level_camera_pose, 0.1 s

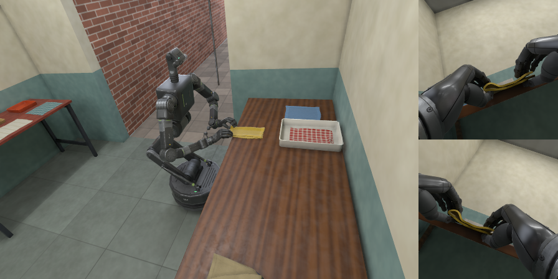R 29 975 1399, 95 31 11, 32 -94 -10, 14, tips 15 31 124, 21 60 126, 4 61 125, -13 60 122, -27 62 109. L 60 975 1491, 70 31 -65, -33 94 10, 2, tips 16 -42 121, 21 -58 124, 4 -59 123, -12 -59 122, -27 -61 110. Base. Camera 986, -8 58 81, 99 13 0
R507744600595531511532406490014t500500500i500500500m500500500r500500500l500500500 L515744623570531435467594510002t500500500i500500500m500500500r500500500l500500500 B500500500

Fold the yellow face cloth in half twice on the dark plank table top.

R507744600594531511532406490007t500502500i500496500m500495500r500496499l500496500 L515744623570531435467594511000t502479489i499514495m500506498r500503500l500502500
